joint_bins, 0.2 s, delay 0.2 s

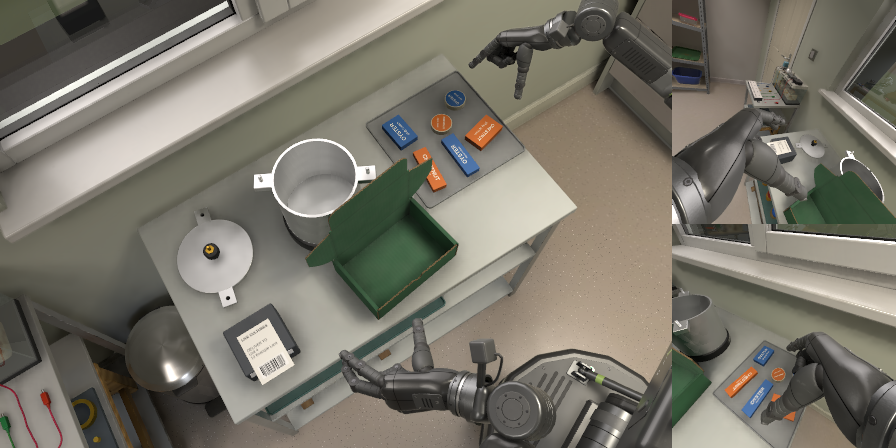R joints 79 60 -43 73 89 -70 26, 623 -395 238, 9 55 -83, 99 -15 0, 72, tips 15 -12 123, 16 105 124, 6 44 75, -10 40 66, -21 39 60. L joints 134 58 -84 131 62 -98 146, 485 219 412, 74 -38 -56, -48 -88 -3, 96, tips 15 12 123, 24 -105 124, 6 -106 125, -10 -40 67, -21 -39 59. Torso joints 191. Base. Camera 366 349 1294, 30 -26 -92, -81 -58 -10

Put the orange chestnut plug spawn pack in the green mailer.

121 129 129 129 129 134 125 172 128 133 129 128 122 129 128 128 128 128 128 128 128 128 128 128 128 128 128 128 128 128 255 128 128 128 128 128 128 128 128 128 128 128 128 128 128 128 128 128 128 128
